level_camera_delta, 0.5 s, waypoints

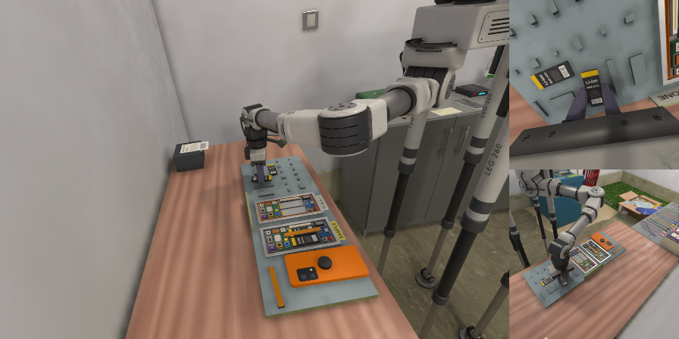R -33 511 773, 0 100 0, -3 0 -100, 27. Base. Camera 544, -6 53 85, 99 11 0

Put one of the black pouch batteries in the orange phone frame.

R501487498500500500497 B499500500
